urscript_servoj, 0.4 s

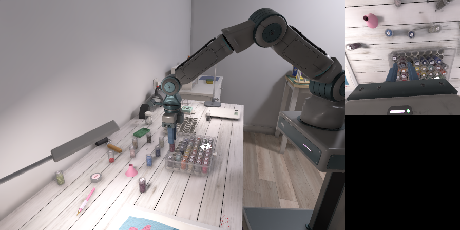R joints -19 54 -22 79 23 52 4, 666 63 873, 0 0 -100, -23 -97 0, 26. Torso joints 542. Base. Camera 629 804 1276, 4 -93 -37, -100 -5 0
servoj([-0.3388, 0.9395, -0.3902, 1.3851, 0.4035, 0.8992, 0.0709])
rq_move(194)
set_torso([0.542])
set_base([0.000, 0.000, 0.0000])

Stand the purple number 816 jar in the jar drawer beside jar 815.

servoj([-0.3152, 0.9812, -0.3610, 1.3838, 0.4258, 0.8569, 0.0497])
rq_move(203)
